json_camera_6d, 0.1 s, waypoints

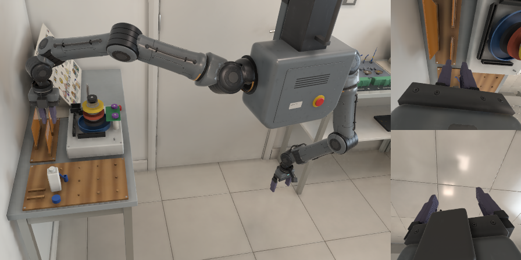R 457 302 1968, -8 79 61, 87 -24 43, 94. L -538 -40 1343, -7 79 61, 99 -2 14, 24. Base. Camera 1777, 8 -79 -61
{"right": {"position": [0.457, 0.302, 1.968], "rotation": [-0.488, -0.566, 0.665, 0.869, -0.244, 0.431], "gripper": 0.094}, "left": {"position": [-0.538, -0.040, 1.343], "rotation": [-0.122, -0.613, 0.781, 0.990, -0.017, 0.142], "gripper": 0.024}, "base": [0.000, 0.000, 0.000]}

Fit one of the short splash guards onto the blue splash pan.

{"right": {"position": [0.457, 0.302, 1.967], "rotation": [-0.488, -0.566, 0.665, 0.869, -0.243, 0.431], "gripper": 0.094}, "left": {"position": [-0.553, -0.031, 1.344], "rotation": [-0.212, -0.614, 0.761, 0.974, -0.069, 0.216], "gripper": 0.024}, "base": [0.000, 0.000, 0.000]}
